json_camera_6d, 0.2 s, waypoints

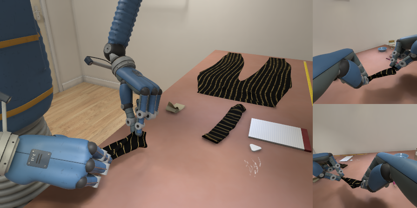R -148 155 622, 36 34 87, 91 5 -40, 0, tips 26 60 199, 30 84 201, 11 72 101, -19 69 90. L -63 82 758, -1 100 2, -80 -2 60, 0, tips 25 -61 198, 31 -84 200, 11 -72 101, -18 -69 90. Camera 521, 0 -89 -46
{"right": {"position": [-0.148, 0.155, 0.622], "rotation": [0.182, -0.939, 0.291, 0.914, 0.053, -0.402], "gripper": 0.000, "thumb": [0.026, 0.060, 0.199], "index": [0.030, 0.084, 0.201], "middle": [0.011, 0.072, 0.101], "ring": [-0.019, 0.069, 0.090]}, "left": {"position": [-0.063, 0.082, 0.758], "rotation": [-0.597, 0.005, -0.803, -0.802, -0.019, 0.596], "gripper": 0.000, "thumb": [0.025, -0.061, 0.198], "index": [0.031, -0.084, 0.200], "middle": [0.011, -0.072, 0.101], "ring": [-0.018, -0.069, 0.090]}}

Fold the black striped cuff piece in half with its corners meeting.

{"right": {"position": [-0.149, 0.154, 0.621], "rotation": [0.186, -0.938, 0.292, 0.914, 0.056, -0.403], "gripper": 0.000, "thumb": [0.028, 0.082, 0.193], "index": [0.034, 0.065, 0.194], "middle": [0.011, 0.071, 0.101], "ring": [-0.019, 0.068, 0.091]}, "left": {"position": [-0.063, 0.081, 0.759], "rotation": [-0.601, 0.006, -0.799, -0.799, -0.016, 0.601], "gripper": 0.000, "thumb": [0.027, -0.076, 0.194], "index": [0.033, -0.068, 0.195], "middle": [0.011, -0.071, 0.102], "ring": [-0.018, -0.069, 0.090]}}
